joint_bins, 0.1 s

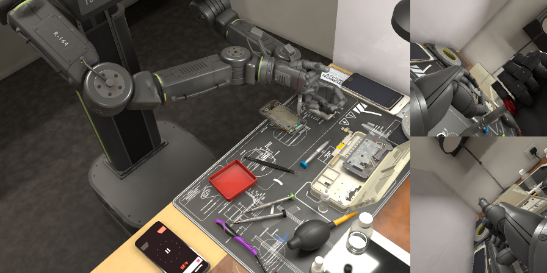R joints 52 0 -88 73 137 46 9, 568 214 166, 40 92 -4, 92 -40 -1, 0, tips 45 84 65, 19 39 47, 4 37 44, -10 35 39, -24 38 53. L joints 7 12 -7 82 114 -13 -11, 605 167 86, 58 -82 0, -82 -58 1, 12, tips 14 -22 90, 14 -57 92, 5 -37 63, -8 -34 55, -18 -32 50. Torso joints 706. Base. Camera 937 -415 763, -53 39 -75, 69 72 -11

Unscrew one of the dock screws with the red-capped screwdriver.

128 128 128 128 128 128 128 0 128 128 128 128 128 128 128 128 128 128 128 128 128 128 128 128 128 128 128 128 128 128 38 128 128 128 128 128 128 128 128 128 128 128 128 128 128 128 128 128 128 128
